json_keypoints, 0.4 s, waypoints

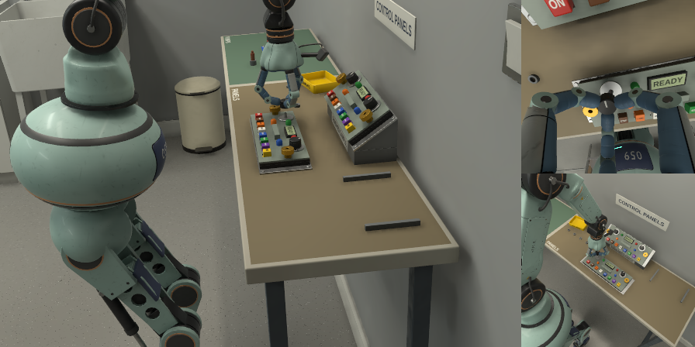R 362 4 52, 0 1 -100, -67 -74 -1, 19, tips 0 -20 132, 15 8 131, -13 7 132. Base. Camera 231 -1361 542, 4 90 -43, 99 -8 -7
{"arm": {"points": [361.8, 2.9, 171.9, 375.0, 18.1, 52.1, 349.0, -10.4, 51.8], "thumb": [0.0, -19.6, 131.9], "index": [15.1, 8.2, 131.5], "middle": [-13.3, 7.0, 131.7]}, "base": [0.0, 0.0, 0.000]}

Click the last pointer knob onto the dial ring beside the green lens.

{"arm": {"points": [361.4, -1.3, 166.9, 369.8, 7.4, 47.0, 353.4, -10.0, 46.9], "thumb": [0.0, -14.6, 128.8], "index": [7.4, 4.1, 127.0], "middle": [-5.5, 3.3, 126.7]}}
